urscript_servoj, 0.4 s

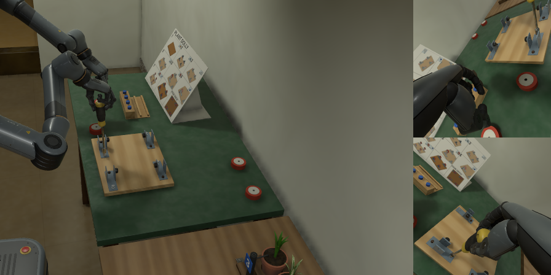R joints 60 29 -61 120 32 -98 72, 501 69 1043, 2 -4 -100, 97 22 1, 24, tips 20 27 126, 25 67 126, 6 67 121, -14 43 56. L joints 30 107 -54 123 93 -24 -2, 495 374 944, 1 1 -100, -86 50 0, 8, tips 17 -29 107, 25 -64 109, 6 -44 75, -13 -40 67. Torso joints 686. Base. Camera 484 -1478 2022, 22 78 -58, 97 -20 9
servoj([1.0406, 0.5086, -1.0598, 2.0878, 0.5634, -1.7127, 1.2637]) # right
rq_move(192) # right
set_thumb([0.020, 0.027, 0.126]) # right
set_index([0.025, 0.067, 0.126]) # right
set_middle([0.006, 0.067, 0.121]) # right
set_ring([-0.014, 0.043, 0.056]) # right
servoj([0.5176, 1.8740, -0.9377, 2.1514, 1.6284, -0.4116, -0.0410]) # left
rq_move(233) # left
set_thumb([0.017, -0.029, 0.107]) # left
set_index([0.025, -0.064, 0.109]) # left
set_middle([0.006, -0.044, 0.075]) # left
set_ring([-0.013, -0.040, 0.067]) # left
set_torso([0.686])
set_base([0.000, 0.000, 0.0000])

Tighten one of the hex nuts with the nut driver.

servoj([0.9926, 0.7376, -0.9057, 2.1033, 1.1199, -1.2166, 0.2490]) # right
rq_move(232) # right
set_thumb([0.026, 0.069, 0.108]) # right
set_index([0.023, 0.043, 0.117]) # right
set_middle([0.006, 0.049, 0.113]) # right
servoj([0.5172, 1.8729, -0.9381, 2.1492, 1.6317, -0.4111, -0.0450]) # left
set_index([0.026, -0.064, 0.109]) # left
set_base([0.000, 0.000, -0.0010])
